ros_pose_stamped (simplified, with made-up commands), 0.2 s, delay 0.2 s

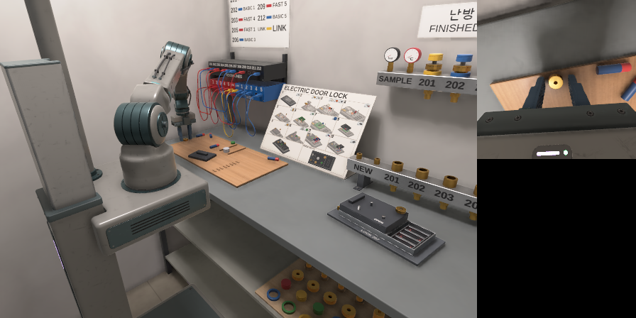R 461 516 27, 0 0 -100, 99 -12 0, 37. Base. Camera -220 -750 511, 57 72 -40, 77 -64 -5
pose: {position: {x: 0.4609, y: 0.5156, z: 0.0274}, orientation: {x: -0.748, y: -0.664, z: 0.000, w: 0.000}}
gripper: {position: 0.0372}
base: {forward: 0.0000, left: 0.0000, turn_left: 0.000}

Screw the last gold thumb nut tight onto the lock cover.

pose: {position: {x: 0.4603, y: 0.5157, z: 0.0241}, orientation: {x: -0.748, y: -0.664, z: 0.000, w: 0.000}}
base: {forward: -0.0001, left: 0.0000, turn_left: 0.000}
